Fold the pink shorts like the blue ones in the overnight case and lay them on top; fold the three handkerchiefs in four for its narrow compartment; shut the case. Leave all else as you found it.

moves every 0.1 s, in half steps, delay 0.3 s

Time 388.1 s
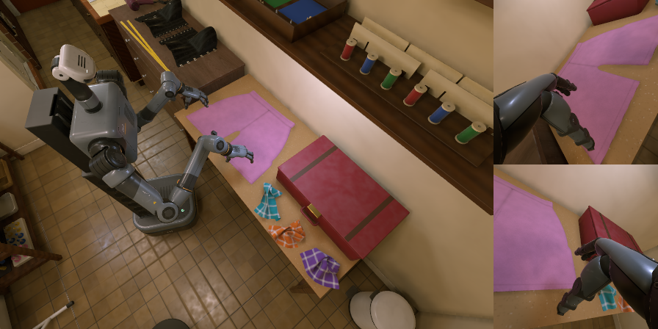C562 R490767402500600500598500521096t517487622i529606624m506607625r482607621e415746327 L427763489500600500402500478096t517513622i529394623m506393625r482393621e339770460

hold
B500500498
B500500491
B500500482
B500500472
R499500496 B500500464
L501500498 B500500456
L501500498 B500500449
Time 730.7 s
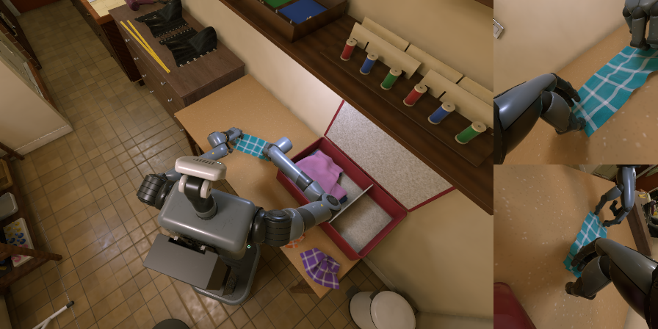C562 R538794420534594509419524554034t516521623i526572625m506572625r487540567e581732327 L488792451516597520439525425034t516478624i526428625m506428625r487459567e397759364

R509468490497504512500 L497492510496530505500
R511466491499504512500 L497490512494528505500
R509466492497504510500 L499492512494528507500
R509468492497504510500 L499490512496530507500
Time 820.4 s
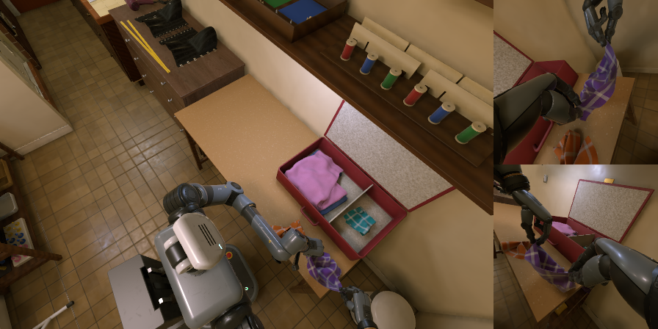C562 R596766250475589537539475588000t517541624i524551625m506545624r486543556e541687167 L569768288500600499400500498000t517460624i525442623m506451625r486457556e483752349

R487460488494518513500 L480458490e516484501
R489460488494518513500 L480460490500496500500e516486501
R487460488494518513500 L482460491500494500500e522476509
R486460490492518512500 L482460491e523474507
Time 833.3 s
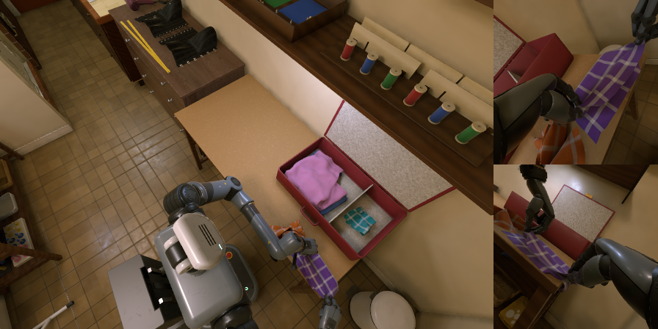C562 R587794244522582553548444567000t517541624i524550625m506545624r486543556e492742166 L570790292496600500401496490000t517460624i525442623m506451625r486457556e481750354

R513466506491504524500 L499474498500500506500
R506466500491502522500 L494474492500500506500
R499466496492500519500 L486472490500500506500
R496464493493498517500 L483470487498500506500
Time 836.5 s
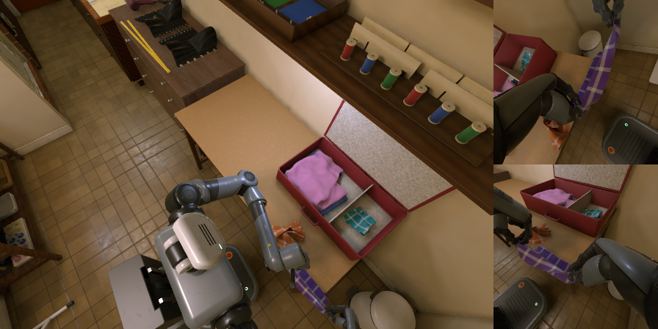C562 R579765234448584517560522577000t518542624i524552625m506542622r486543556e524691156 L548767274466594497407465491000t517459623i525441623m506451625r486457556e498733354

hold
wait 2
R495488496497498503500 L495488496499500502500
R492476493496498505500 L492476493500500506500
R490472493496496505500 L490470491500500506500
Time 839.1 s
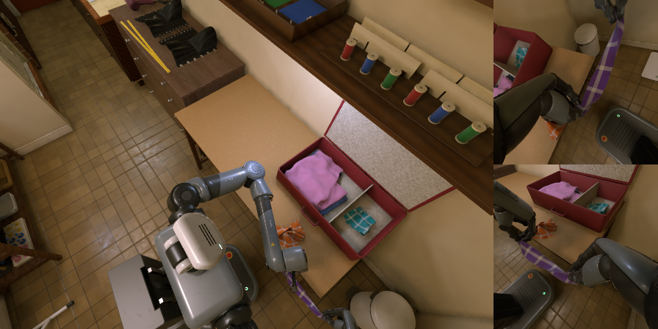C562 R575761231442581510555530578000t518543624i524552625m506542622r486543556e523692156 L544763271458590496410457490000t517459623i525441623m506451625r486457556e505717356

hold
hold
hold
hold
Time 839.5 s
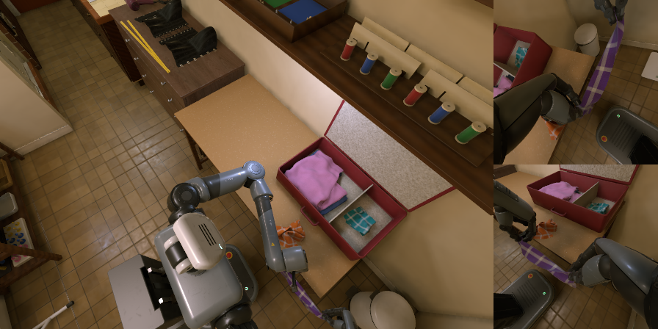C562 R574761231442581510555530578000t518543624i524552625m506542622r486543556e523692156 L544763271458590496410457490000t517459623i525441623m506451625r486457556e505717356

hold
hold
hold
hold
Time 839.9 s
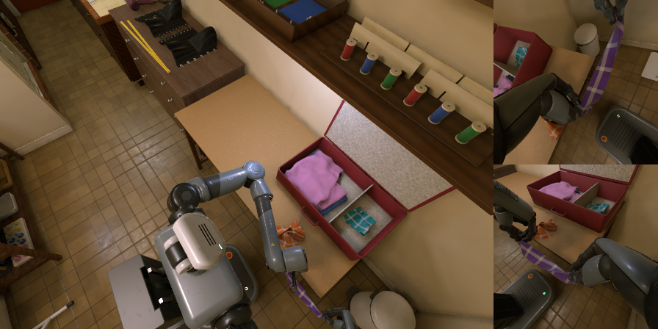C562 R574761231442581510555530578000t518543624i524552625m506542622r486543556e523692156 L544763271458590496410457490000t517459623i525441623m506451625r486457556e505717356

hold
hold
hold
hold
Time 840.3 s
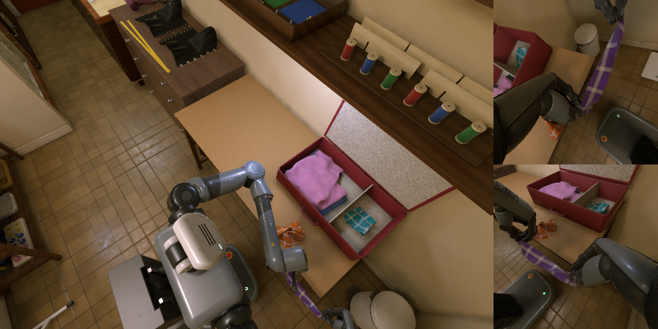C562 R574761231442581510555530578000t518543624i524552625m506542622r486543556e523692156 L544763271458590496410457490000t517459623i525441623m506451625r486457556e505717356

hold
hold
hold
hold
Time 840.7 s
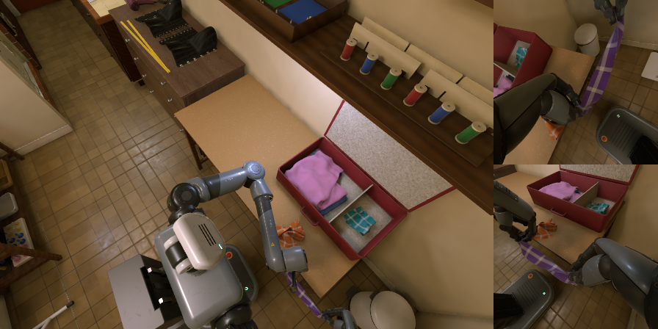C562 R574761231442581510555530578000t518543624i524552625m506542622r486543556e523692156 L544763271458590496410457490000t517459623i525441623m506451625r486457556e505717356

hold
hold
R510498507503502497500 L510498509500500494500
R523498515506506493500 L522498519501500490500
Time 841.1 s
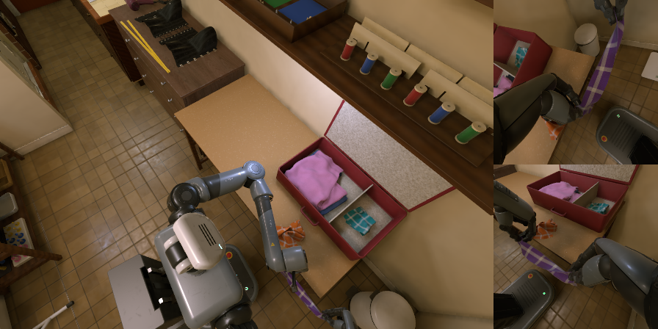C562 R574761231442581510555530578000t518543624i524552625m506542622r486543556e523692156 L544763271458590496410457490000t517459623i525441623m506451625r486457556e505717356

R527496520507506492500 L527498522501500488500
R525496520507506492500 L525498522501500488500
R525498520506506493500 L525498520501500488500
R525498520506506493500 L525498520500500487500
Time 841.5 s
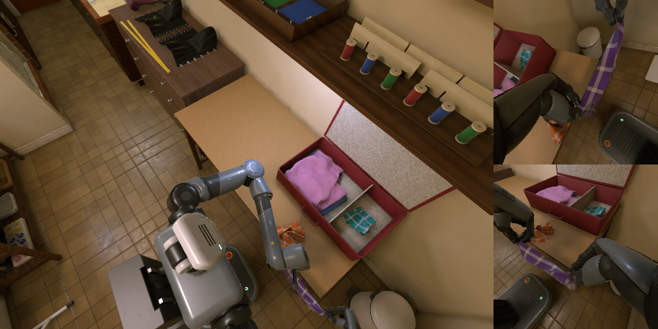C562 R578761233445582514558526577000t518543624i524552625m506542622r486543556e524692156 L547763274462592496408462490000t517459623i525441623m506451625r486457556e504717358

R526496518509506492500 L525500522500500487500
R526496518509506492500 L523500521501502488500
R525498520506506493500 L524498519501500488500
R525498520506506493500 L525498520501500488500
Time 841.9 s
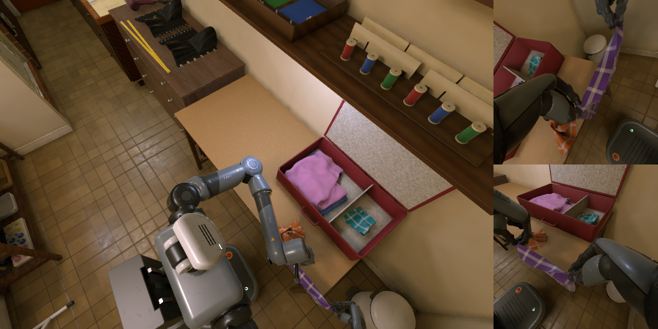C562 R584760238450584520563519576000t518542624i524552625m506542622r486543556e527692158 L553762278471596496405471490000t517459623i525441623m506451625r486457556e503716361

R524500517506504493500 L524504519501500490500
R522504517504504495500 L524506519500500492500
R524506517504504495500 L524506519500500494500e495494509
R524506517506504495500 L522506517500500494500
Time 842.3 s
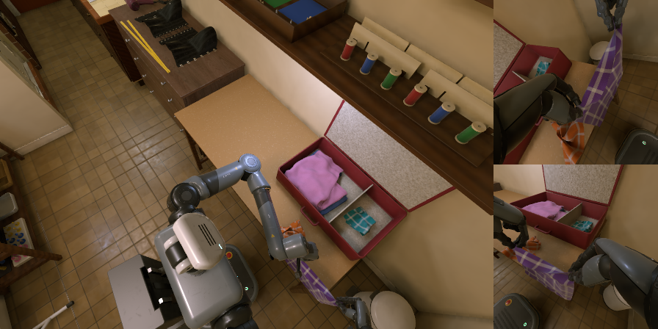C562 R590760242455586526566512574000t518542624i524552625m506542622r486543556e530692159 L559762283480598498403479490000t517459623i525441623m506451625r486457556e501715363

R524506517505504497500 L522506517502500492500
R524506517503504497500 L522506517502500492500
R524504517504504495500 L522506519500500494500
R522504517504504495500 L524506519500500494500
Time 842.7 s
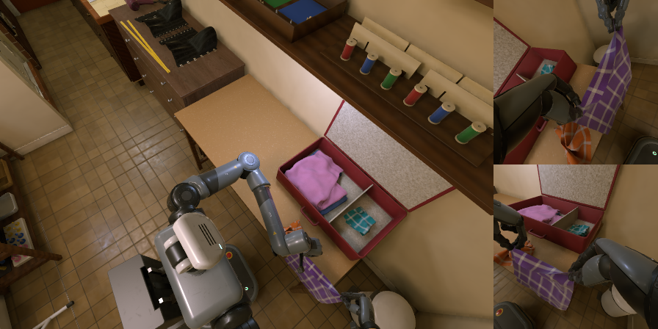C562 R595761246459586530569508572000t518542624i524552625m506542622r486543556e534693161 L564764287485599498402485490000t517459623i525441623m506451625r486457556e500715365

R522506517504502495500 L524508519500500492500
R524506517504502495500 L522508517500500492500
R524504517505504497500 L522506517500500494500
R525506516505504497500 L522506517500500494500
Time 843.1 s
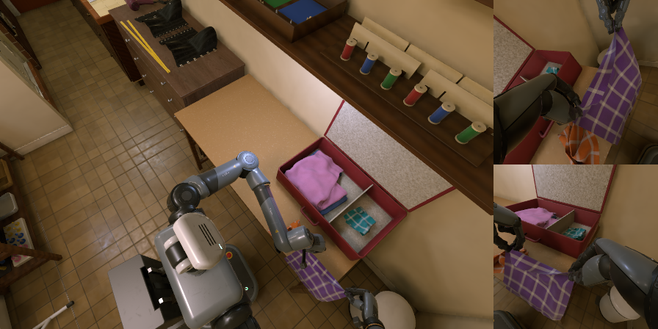C562 R600763250462587533571504571000t518542624i524552625m506542622r486543556e537697163 L570765291490599499401490490000t517459623i525442623m506451625r486457556e499715366

R522510517503502497500 L522512517502500494500
R520514516501502496500 L520516516
R520516516503502497500 L518516516501500498500
R521516514 L520516516e499498502
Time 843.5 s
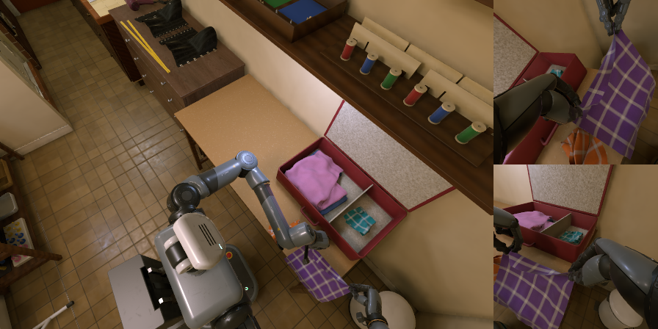C562 R606764254465586536572500569000t518542624i524552625m506542622r486543556e540703165 L575767294495600499401495490000t517459623i525442623m506451625r486457556e498716367

R521516514502500499500 L521518514499500498500
R521516514503500497500 L521516514499500496500
R520516516 L518516516
R520516516 L518516516501500498500
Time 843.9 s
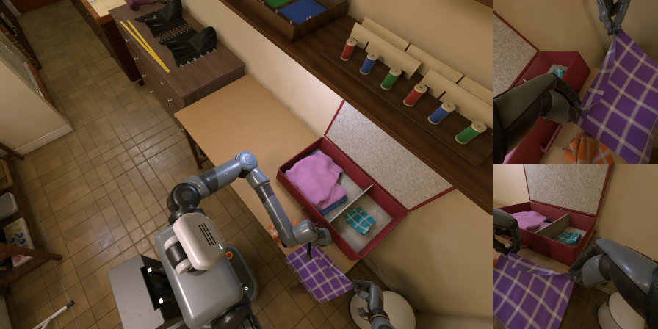C562 R610768257466586538572498569000t518542624i524552625m506542622r486543556e543709168 L580771298496600499401496490000t517459623i525442623m506451625r486457556e497717367

R523516515501502496500 L520518516501500498500
R523518515 L520518516501500498500
R521516514503500497500 L521518514
R520516516 L520516516501500496500
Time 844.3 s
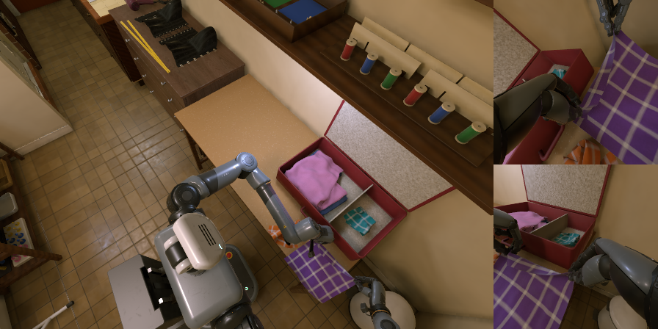C562 R615771261468586539572496569000t518542624i524552625m506542622r486543556e546714172 L584774301498600499401498490000t518458623i525441623m506451625r486457556e497718367

R520516516502500499500 L520516516
R519514514503502497500 L518516516
R512510508 L512510510
hold
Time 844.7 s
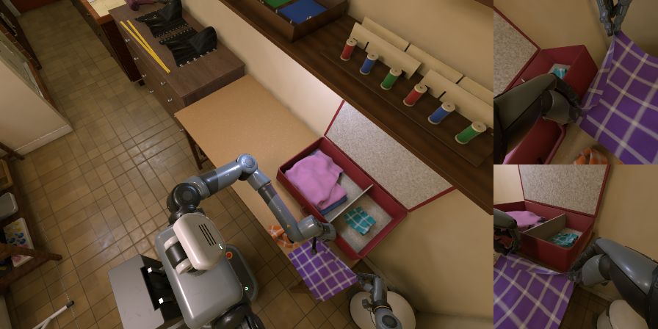C562 R620775264469586540572494569000t518542624i524552625m506542622r486543556e549719176 L589778305499600500401499490000t518458623i525442623m506451625r486457556e498720366

L499498498
hold
hold
hold
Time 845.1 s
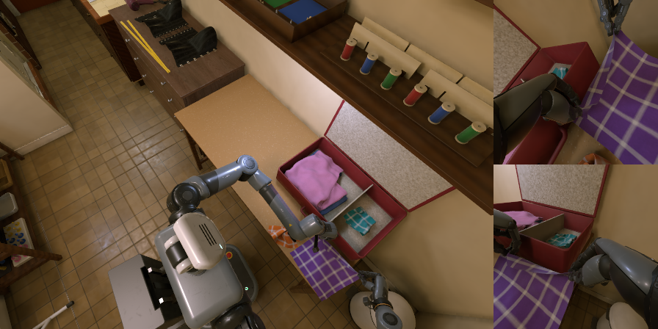C562 R622777266471586541573492568000t518542624i524552625m506542622r486543556e550722179 L591780306500600500401500490000t518458623i525442623m506451625r486457556e498720365

hold
R489500495501500498500 L493500496499500502500
R479502488501500496500 L486498492499500504500e501492502
R473502484502500494500 L484498489499500504500
R475502486502500494500 L486498490500500506500
R475504486501500496500 L484500489500500506500
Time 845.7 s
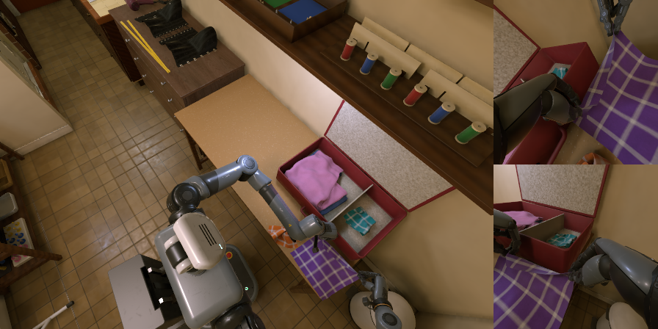C562 R621777265471586541573492568000t518542624i524552625m506542622r486543556e550722178 L591780306499600500401499490000t518458623i525442623m506451625r486457556e498720365

R477504487501500496500 L486498490498500506500
R475504486502500494500 L486498492498500506500
R475502486502500494500 L484498489500500506500
R475504484502500494500 L484498489500500506500
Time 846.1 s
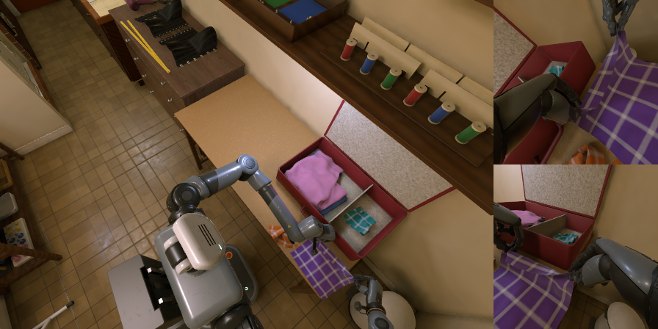C562 R616778262475587542572488568000t518542624i524552625m506542622r486543556e545720173 L587780303495600499401495490000t518458623i525442623m506451625r486457556e498719365

R475504484502500494500 L486498490500500506500
R475504486502500494500 L486500490498500506500
R477504487501498496500e475502484 L486500490499500504500
R475504486501500496500e473506486 L484500491500500506500
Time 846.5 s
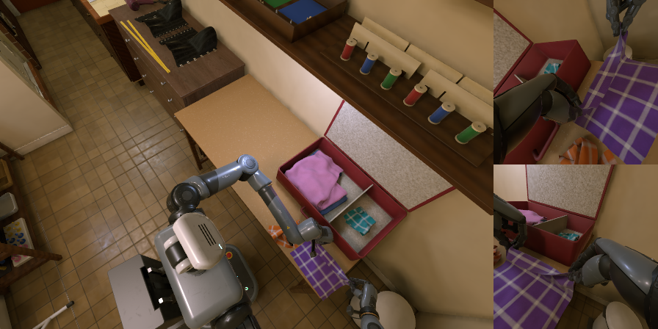C562 R611779259479588543572484568000t518542624i524552625m506542622r486543556e539719168 L584780301491600499401491490000t518457623i525441623m506451625r486457556e498719365

R475504486502500494500 L484498489500500506500
R475504486502500494500 L485498487498500506500
R477504487501500496500 L486500490498500506500
R486502492 L491500495
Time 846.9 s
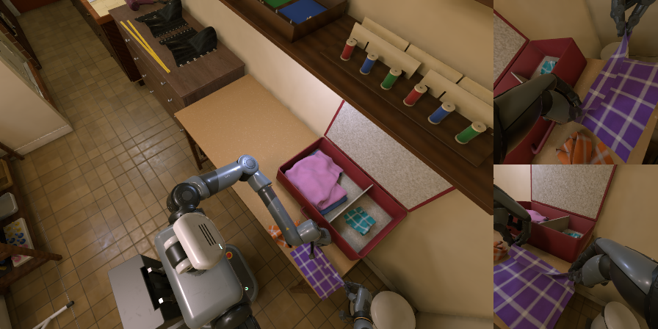C562 R606780256482588543571481568000t518542624i524552625m506542622r486543556e534719164 L580780299486599498402486490000t518457623i525441623m506451625r486457556e499719364

hold
hold
hold
hold
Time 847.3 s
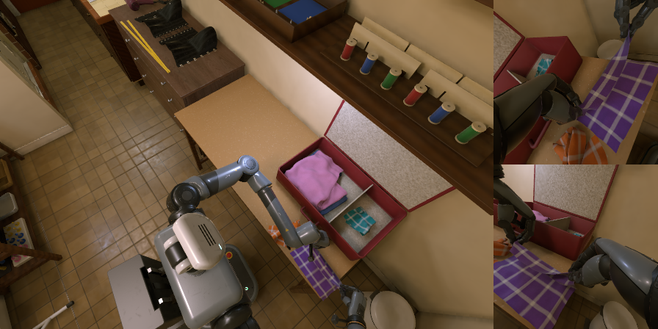C562 R601780253485589544570478568000t518542624i524552625m506542622r486543556e528719161 L577779297483598497402483490000t518457623i525441623m506451625r486457556e499719364

hold
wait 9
R500500500501500498500
hold
hold
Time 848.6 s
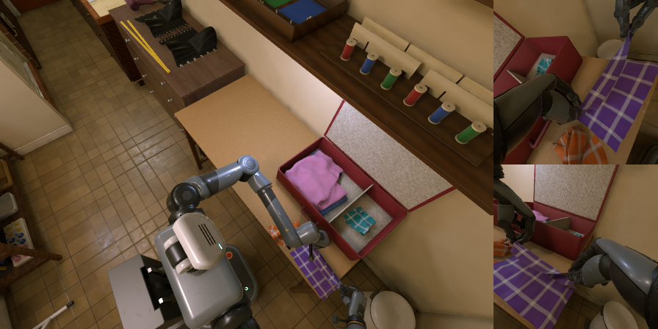C562 R601780253485588544570478568000t518542624i524552625m506542622r486543556e528719162 L577779297483598498402483490000t518457623i525441623m506451625r486457556e499719364

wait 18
R490508497500498492500 L495504496501500504500
R481516492503498484500 L489508495500500508500
R480518490504500480500 L488508492500502508500
R480518490504500480500 L486508492500502508500
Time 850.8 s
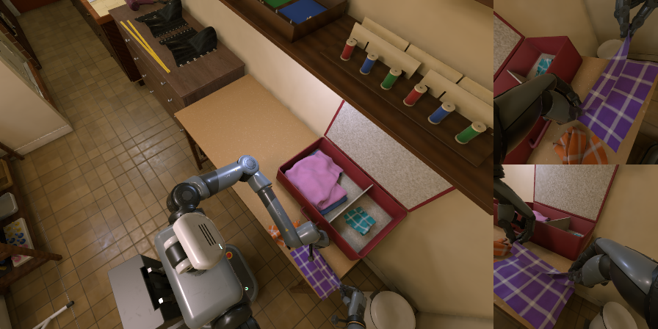C562 R601780253485588544570478568000t518542624i524552625m506542622r486543556e528720161 L577779297483598497402483490000t518457623i525441623m506451625r486457556e499719364

R480518490503498482500 L486508492500500508500
R480518490503498482500 L488508492499500510500
R480518490504500480500 L488508492499500510500
R482518491504500480500 L488508492499500510500
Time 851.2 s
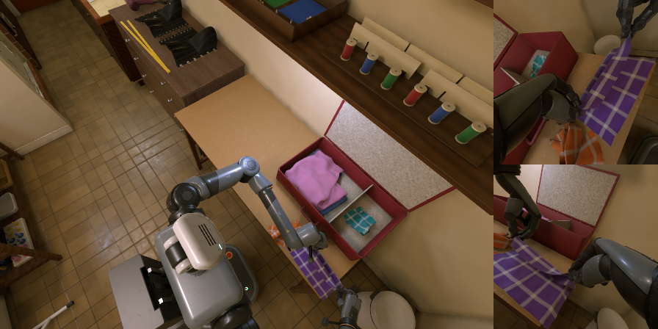C562 R598784251497589546566467568000t518542624i524552625m506542621r486543556e519727160 L575781295477597498403477490000t518457623i525441623m506451625r486457556e500720363

R480520490504498480500 L488510492500500508500
R480520490503498482500 L487510494500500508500t504469483
R482518491503498482500 L487512494e502498499
R482516491505496483500 L488512492
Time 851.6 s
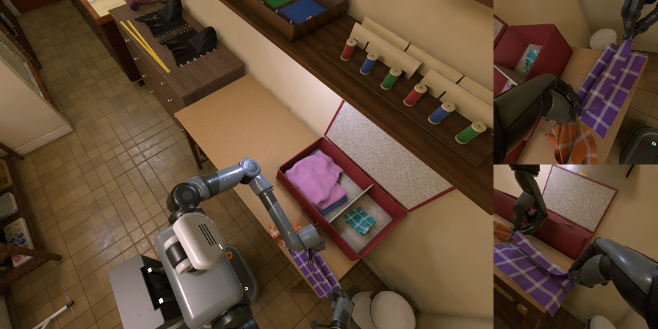C562 R594788249509587548560456567000t518542624i524552625m506542621r486543556e507736162 L572783294470595497405469490000t518457623i525441623m506451625r486457556e500720361

R484514491505496483500 L488512492
R484516491505496483500 L488514492
R484516491505496483500 L488516492
R484516491506496485500 L488516492
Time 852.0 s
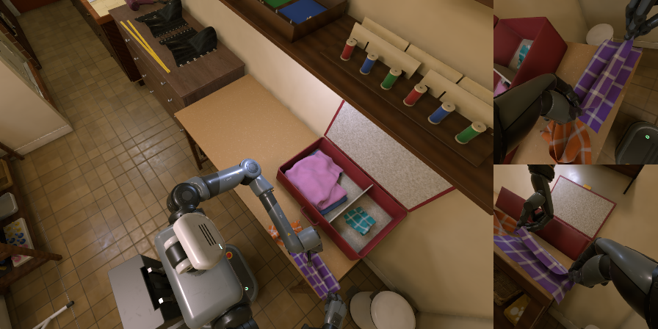C562 R590792247520583551552446567000t518542624i524552625m506542621r486543556e495745168 L569786292466594497406466490000t518457623i525441623m506451625r486457556e501721361

R484516489506496485500 L488514492
R486514492504496485500 L488512492
R491510495503496490500 L494510498500500494500
R496506499 L501508502501500488500
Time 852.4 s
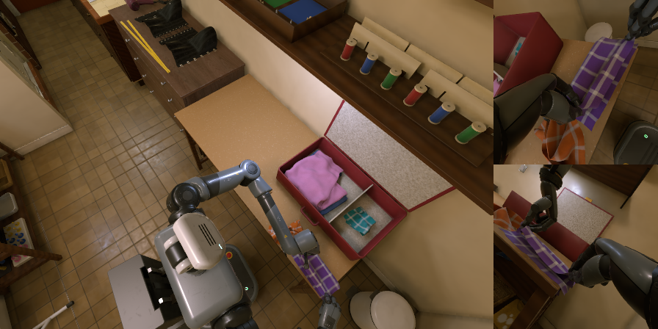C562 R586795245528578556542438566000t518542624i524552625m506542621r486543556e487751174 L566789290466594497406466490000t518457623i525441623m506451625r486457556e500723360

R500504500 L505508506502500486500
R500504500 L505506506502500486500
L505506506502500486500
R498502499 L505506506502500486500
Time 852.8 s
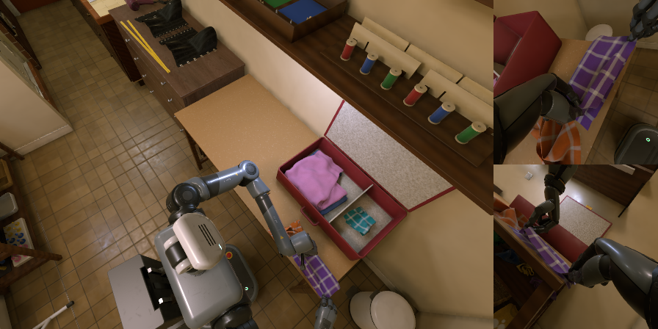C562 R585797244533574558536433565000t518542624i524552625m506542621r486543556e483753178 L565791290471596497405470490000t518457623i525441623m506451625r486457556e499724361

R498504499 L505506506500500485500
R498504499 L503506505500502485500
R499504502 L503508505502502486500
L503506503502500486500e494502505
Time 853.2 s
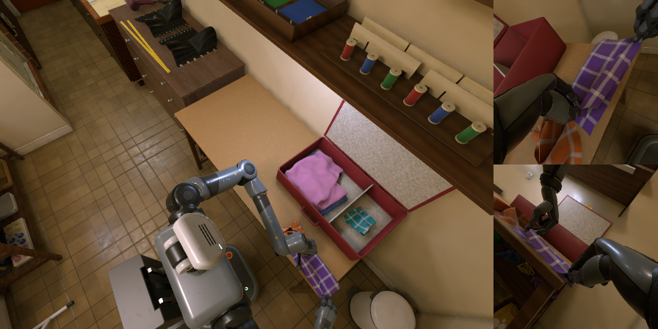C562 R584798244533574558536433565000t518542624i524552625m506542621r486543556e484753178 L567793291481598499402481490000t518457623i525441623m506451625r486457556e497726362

R498502499 L503504503
L501502502
R500500500
hold
